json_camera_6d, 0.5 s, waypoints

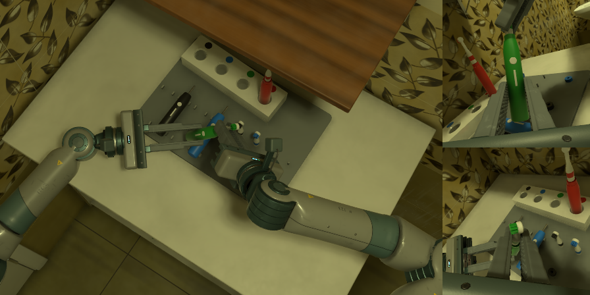R 6 -39 1174, -31 -54 78, 84 23 49, 12. L -54 -29 1265, 99 -8 11, 9 99 -5, 26. Base. Camera 2109, 0 -34 -94
{"right": {"position": [0.006, -0.039, 1.174], "rotation": [0.443, -0.812, -0.380, 0.841, 0.230, 0.489], "gripper": 0.012}, "left": {"position": [-0.054, -0.029, 1.265], "rotation": [0.105, -0.057, -0.993, 0.089, 0.995, -0.048], "gripper": 0.026}, "base": [0.000, 0.000, 0.000]}

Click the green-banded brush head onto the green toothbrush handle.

{"right": {"position": [0.008, -0.036, 1.169], "rotation": [0.444, -0.812, -0.379, 0.840, 0.230, 0.491], "gripper": 0.000}, "left": {"position": [-0.055, -0.028, 1.266], "rotation": [0.114, -0.051, -0.992, 0.076, 0.996, -0.042], "gripper": 0.000}, "base": [0.000, -0.001, 0.000]}
